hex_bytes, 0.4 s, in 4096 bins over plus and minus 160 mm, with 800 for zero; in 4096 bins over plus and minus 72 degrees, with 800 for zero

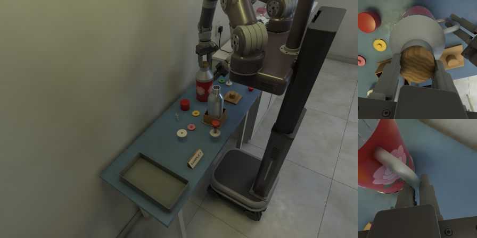R 156 884 1244, -70 71 -11, -17 0 99, 11. L 100 710 1164, 0 100 0, 89 0 47, 46. Base. Camera 982, -6 71 70, 100 8 0

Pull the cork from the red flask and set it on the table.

800800800800800800FFF8067F87297F88028009C8800800800
